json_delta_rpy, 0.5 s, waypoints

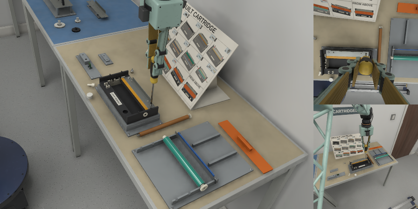R 671 -497 224, 0 0 -100, -10 -100 0, 30. Base. Camera 197 -1220 818, 43 62 -66, 86 -50 8

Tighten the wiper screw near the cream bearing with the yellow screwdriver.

{"arm": {"position": {"x": 0.9, "y": -0.5, "z": -3.1}, "rotation": {"roll": -0.1, "pitch": 0.1, "yaw": -46.0}, "grip": 0.12}, "base": {"forward": -0.1, "left": -0.5, "turn_left": 0.0}}
